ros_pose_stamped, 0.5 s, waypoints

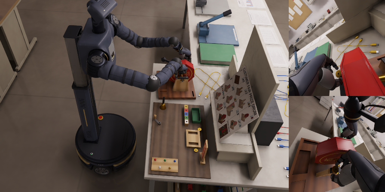R 567 101 178, 0 -1 -100, 44 90 -1, 16, tips 15 25 124, 16 68 125, 7 43 71, -10 41 61, -21 39 55. L 618 256 180, 0 0 -100, -94 -35 0, 16, tips 16 -25 125, 15 -69 125, 6 -43 72, -10 -41 62, -22 -40 56. Base. Camera 425 -1412 1535, -4 69 -73, 100 8 2
right_pose: {position: {x: 0.5670, y: 0.1005, z: 0.1779}, orientation: {x: 0.228, y: 0.974, z: -0.005, w: 0.003}}
right_gripper: {position: 0.0161}
right_thumb: {thumb_x: 0.0152, thumb_y: 0.0247, thumb_z: 0.1243}
right_index: {index_x: 0.0155, index_y: 0.0684, index_z: 0.1254}
right_middle: {middle_x: 0.0067, middle_y: 0.0432, middle_z: 0.0709}
right_ring: {ring_x: -0.0101, ring_y: 0.0405, ring_z: 0.0608}
right_little: {little_x: -0.0214, little_y: 0.0395, little_z: 0.0554}
left_pose: {position: {x: 0.6181, y: 0.2564, z: 0.1796}, orientation: {x: 0.823, y: -0.569, z: 0.002, w: 0.000}}
left_gripper: {position: 0.0162}
left_thumb: {thumb_x: 0.0156, thumb_y: -0.0248, thumb_z: 0.1245}
left_index: {index_x: 0.0153, index_y: -0.0690, index_z: 0.1254}
left_middle: {middle_x: 0.0062, middle_y: -0.0431, middle_z: 0.0722}
left_ring: {ring_x: -0.0100, ring_y: -0.0410, ring_z: 0.0622}
left_little: {little_x: -0.0215, little_y: -0.0399, little_z: 0.0561}
base: {forward: 0.0000, left: 0.0000, turn_left: 0.000}

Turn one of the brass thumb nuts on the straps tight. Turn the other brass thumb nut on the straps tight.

right_pose: {position: {x: 0.5664, y: 0.1008, z: 0.1779}, orientation: {x: 0.010, y: 1.000, z: 0.000, w: 0.001}}
right_thumb: {thumb_x: 0.0148, thumb_y: 0.0249, thumb_z: 0.1243}
right_index: {index_x: 0.0155, index_y: 0.0676, index_z: 0.1254}
right_middle: {middle_x: 0.0058, middle_y: 0.0433, middle_z: 0.0739}
right_ring: {ring_x: -0.0103, ring_y: 0.0402, ring_z: 0.0650}
right_little: {little_x: -0.0209, little_y: 0.0387, little_z: 0.0593}
left_pose: {position: {x: 0.6175, y: 0.2565, z: 0.1783}, orientation: {x: 0.926, y: -0.377, z: -0.001, w: -0.001}}
left_gripper: {position: 0.0163}
left_thumb: {thumb_x: 0.0148, thumb_y: -0.0250, thumb_z: 0.1245}
left_index: {index_x: 0.0152, index_y: -0.0681, index_z: 0.1254}
left_middle: {middle_x: 0.0062, middle_y: -0.0431, middle_z: 0.0742}
left_ring: {ring_x: -0.0100, ring_y: -0.0405, ring_z: 0.0647}
left_little: {little_x: -0.0214, little_y: -0.0391, little_z: 0.0597}
